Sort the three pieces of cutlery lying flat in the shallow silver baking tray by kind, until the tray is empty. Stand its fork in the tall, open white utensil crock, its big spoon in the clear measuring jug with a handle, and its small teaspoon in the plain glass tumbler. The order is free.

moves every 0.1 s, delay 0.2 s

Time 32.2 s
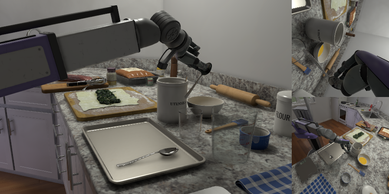C515 R546532462585550517477506597000t516539621i524551620m505550622r492529564l483531557e490506414

hold
R499502499500500499500
R496518499501499495500
R493537498502499491500
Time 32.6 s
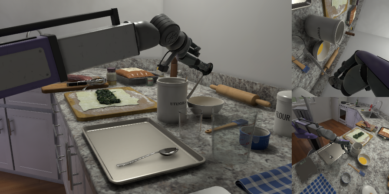C515 R546532462585549517478506597000t516539621i524551620m505550622r492529564l483531557e490507414

R490547498502499492500t500513495i498494498
R489548498
R490541498
R492533498
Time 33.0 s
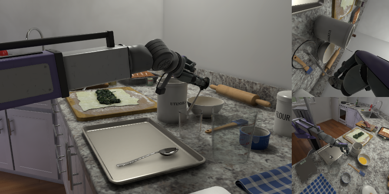C515 R543546462589541519477506597000t515539621i523551620m505550622r492529564l483531557e486520413

R494523499
R496516499
R497509499
hold
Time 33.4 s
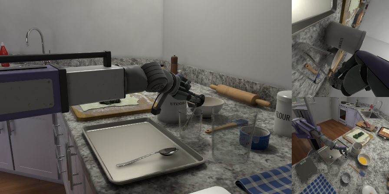C515 R540560461589541519477506597000t515538621i523550620m505550622r492529564l483531557e482534412

R499499499
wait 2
Rt500507498i499497499m500497499r500500499
Rt501500500i500501500m500499500r500500499l500500499
Rt500499500m500501500r499500500l499500500
